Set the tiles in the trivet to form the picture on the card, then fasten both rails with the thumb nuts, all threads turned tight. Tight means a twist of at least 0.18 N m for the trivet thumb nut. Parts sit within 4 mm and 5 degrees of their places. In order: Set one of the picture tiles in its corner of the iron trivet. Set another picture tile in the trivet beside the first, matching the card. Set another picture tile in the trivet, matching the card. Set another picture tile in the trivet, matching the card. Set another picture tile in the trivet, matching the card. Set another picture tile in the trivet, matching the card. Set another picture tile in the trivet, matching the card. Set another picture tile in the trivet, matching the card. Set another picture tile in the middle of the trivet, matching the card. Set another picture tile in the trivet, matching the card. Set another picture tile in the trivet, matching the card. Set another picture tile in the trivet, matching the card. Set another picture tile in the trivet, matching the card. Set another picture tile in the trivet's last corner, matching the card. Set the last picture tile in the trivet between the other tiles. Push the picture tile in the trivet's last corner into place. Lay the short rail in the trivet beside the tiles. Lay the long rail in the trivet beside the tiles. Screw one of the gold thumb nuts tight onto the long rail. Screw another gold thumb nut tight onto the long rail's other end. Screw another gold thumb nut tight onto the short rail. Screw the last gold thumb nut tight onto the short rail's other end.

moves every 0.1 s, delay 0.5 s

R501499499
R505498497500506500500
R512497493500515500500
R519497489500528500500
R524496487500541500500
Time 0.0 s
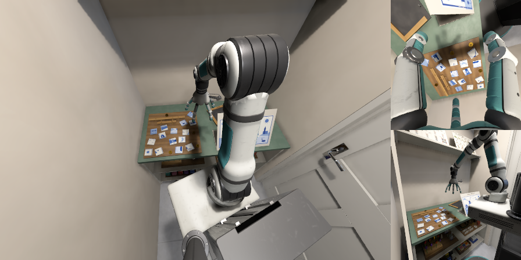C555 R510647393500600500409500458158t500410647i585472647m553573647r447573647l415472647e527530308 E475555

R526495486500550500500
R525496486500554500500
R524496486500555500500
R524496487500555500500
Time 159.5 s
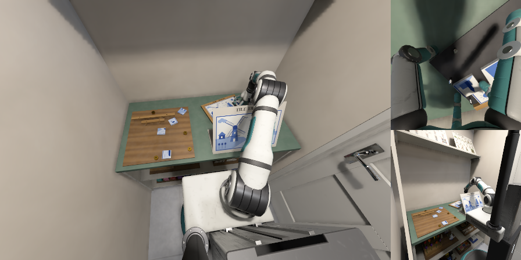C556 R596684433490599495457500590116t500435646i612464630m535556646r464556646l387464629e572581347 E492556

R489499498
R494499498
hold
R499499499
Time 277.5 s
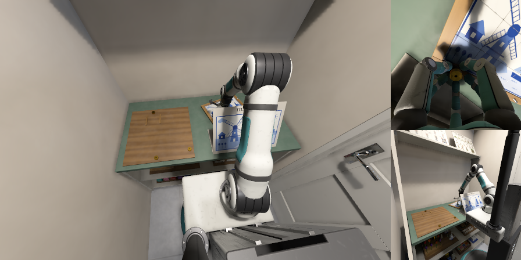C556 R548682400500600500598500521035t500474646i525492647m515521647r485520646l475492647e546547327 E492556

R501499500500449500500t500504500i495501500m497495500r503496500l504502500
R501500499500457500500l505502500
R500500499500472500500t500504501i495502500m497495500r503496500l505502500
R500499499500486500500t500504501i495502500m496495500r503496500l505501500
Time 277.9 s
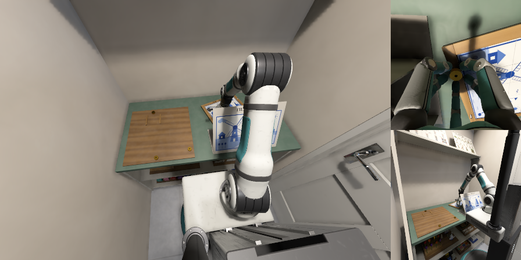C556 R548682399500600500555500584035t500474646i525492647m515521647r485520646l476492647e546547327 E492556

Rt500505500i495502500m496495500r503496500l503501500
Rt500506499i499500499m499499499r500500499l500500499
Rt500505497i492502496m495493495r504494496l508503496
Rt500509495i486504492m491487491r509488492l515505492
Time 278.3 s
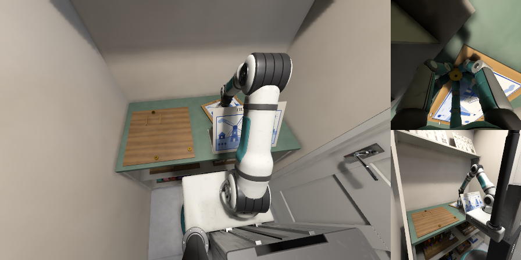C556 R548682400500600500496500600026t500478646i520493647m512516647r488517647l480494647e546547328 E492556

Rt500513492i481506488m488482487r512483488l520507488
R501499499500502500500i482506489m488483488r512485489l519506489
R501499499500515500500
R501498499501530500500i482505490r511486490
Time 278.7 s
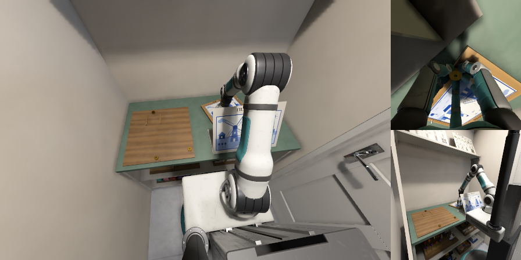C556 R548682400500600500492500600022t500482647i519494647m511515648r488516647l481494647e546547328 E492556

R501498499501541500500m487485489
R501498499500548500500
R501498499500551500500
R501498499500551500500
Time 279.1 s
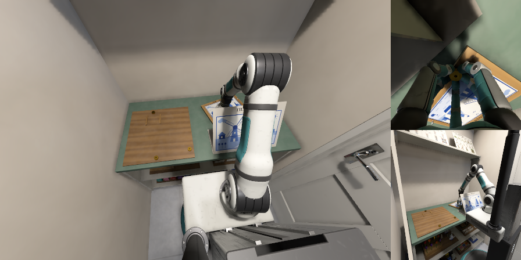C556 R548682399500600500501500600020t500482646i518495646m511514647r489514646l482495646e546547328 E492556

R501498499500551501500
R501498499500551501500
R501498499500551500500r511486490l519504489
R501499499500551500500
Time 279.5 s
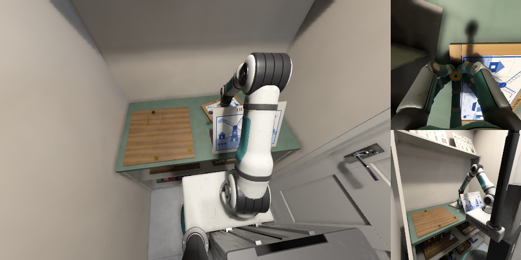C556 R548682399500600500565500576020t500482646i518495646m511514647r489514646l482495646e546547327 E492556

R500499499500551500500
R501498499500552500500
R501498499500552500500
R501499499500551500500
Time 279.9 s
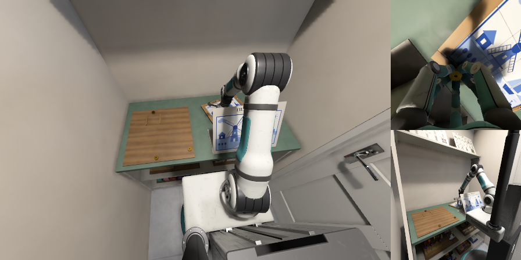C556 R548682399500600500600500510020t500482646i518495646m511514647r489514646l482495646e546547327 E492556

R500499500500551500500
R500498500500549500500t500510495i486504493m489489492r509490493l514503493
R501498499500536500500t500503499i495501498m496496498r503496498l505501498
R501499499500518500500t500499500i500499500m501500500r499500500l499500500
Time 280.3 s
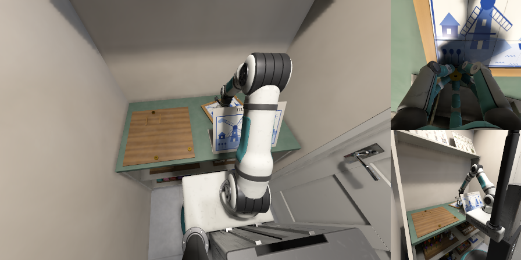C556 R548682399500600500578500437020t500482646i518495646m511514647r489514646l482494646e546547327 E492556

R501499499500494500500i501500500
R500499499500473500500t500499499m500500499r500500499l500500499
R500499500500459500500i501500499m500501499r500501499l500500499
R501499500500452500500t500497499i502499499m502502499r500503499l498499499
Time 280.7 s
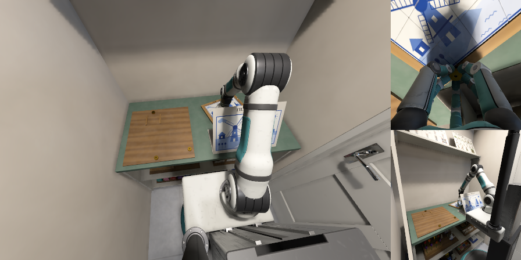C556 R548682399500600500521500402021t500482647i518495647m511514647r489515646l482494647e546547328 E492556

R501499499501449500500t500494500i505497499m505506499r498506499l495498500
R501499499501449500500t500494500r498505500
R500499499500449500500t500497501i503498501m502504501r498503501
R500499499500448500500m500501501
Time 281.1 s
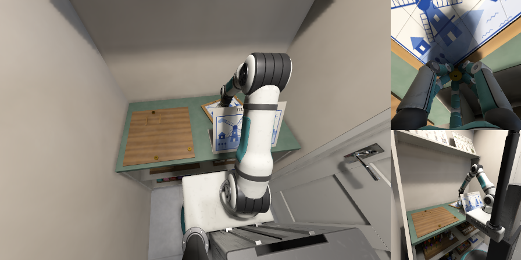C556 R548682400500600500550500414024t500480646i520495647m512516647r487516646l480494646e546547328 E492556

R500499499500448500500
R501499499500449500500
R501499499500449500500
R501499499500449500500
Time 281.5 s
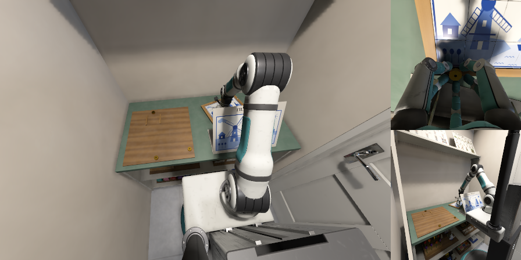C556 R548682400500600501596500473036t500474646i524492646m516521646r485521646l476492646e546547327 E492556

R500499499500449500500
R500499500500449500500t500503500i498501500m499498500r501499500l501500500
R501499500500449500500t500506500i495502500m497495500r503496500l504501500
R501499499500451500500i494502500
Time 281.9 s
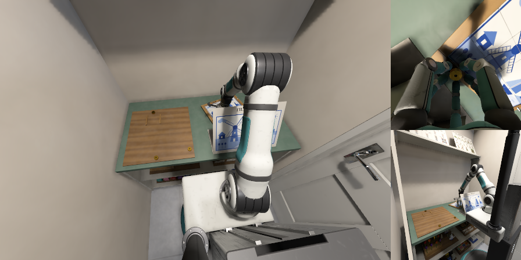C556 R548682400500600500587500549036t500474647i524492647m515521647r485521647l476492646e546547327 E492556

R501500499500464500500t500506500i494502500m496495500r503496500l505502500
R500499499500480500500t500502500i494502500m496495500r503496500l505502500
R500499499500491500500t500500499i494502499m499499499r503496500l505502500
Ri499500499r503495500l505502500
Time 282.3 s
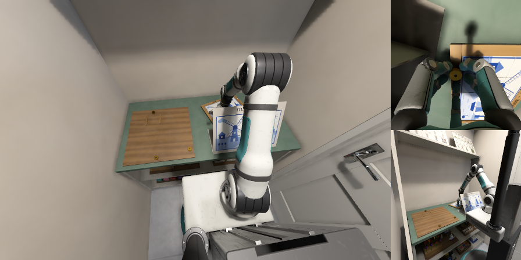C556 R548682400500600500528500596032t500477647i523493647m514519647r486520647l476492647e546547327 E492556

R501500499t500506498i494502497m497494497r502497498l504501498
Rt500511496i487504493m492488494r506491494l511504494
R501500499500503500500t500512495i484505491m490486492r508489492l513505492
R501500499500515500500
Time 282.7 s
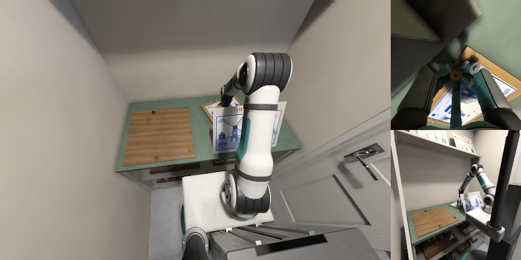C556 R548682400500600500492500600024t500479648i518495648m511516648r489516647l481494647e546547327 E492556

R501500499500530500500m491486492r507489493
R501500499500542500500
R501500499500548500500i484505491m491485491r507488493
R501500499500550500500t500512494i482505490m490484490r508487492l514505492
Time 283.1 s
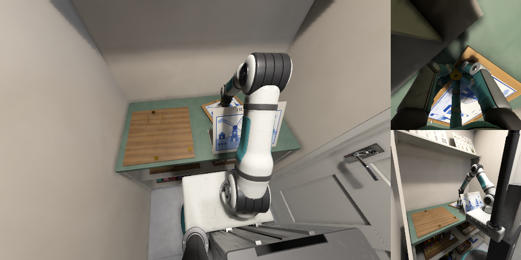C556 R548682400500600500493500600021t500481647i517495647m510516647r490515647l483494647e546547328 E492556

R500500499500551500500t500514492i480506488m488482488r509486490l516506490
R500500499500552500500r509485490
R501500499500552500500
R501500499500551500500
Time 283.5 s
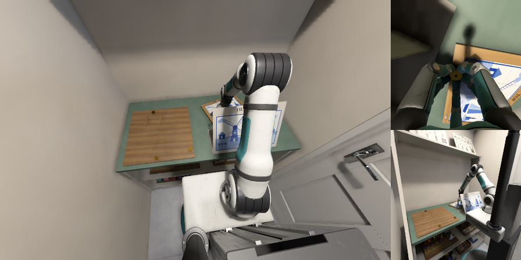C556 R548682400500600500549500587021t500481647i517495647m510516647r490515646l483494646e547547328 E492556

R501500499500551500500
R501500499500551500500
R501500499500551500500
R501500499500551500500
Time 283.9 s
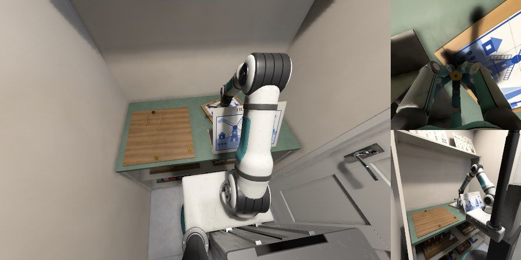C556 R548682400500600500596500528020t500482647i517495647m510516647r490515646l483494646e546547328 E492556

R501500499500552500500m489481487
R501500499500552500500
R501500499500549500500
R501500499500536500500t500515492i481510488m487483488r506484491l516503491
